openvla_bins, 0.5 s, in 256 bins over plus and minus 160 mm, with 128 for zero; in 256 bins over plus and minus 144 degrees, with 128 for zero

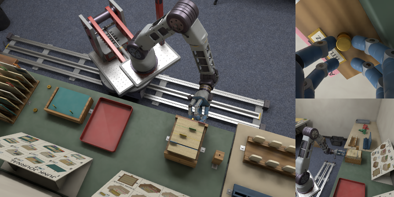R 229 98 1210, -35 85 -39, 60 52 61, 20, tips 19 -18 147, 18 18 146, -18 17 146, -18 -17 146. Base. Camera 1197, -9 -45 -89

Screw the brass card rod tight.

115 122 127 108 176 106 3 128 137 125 128 117 124 128 116 124 128 140 124 128 128 128
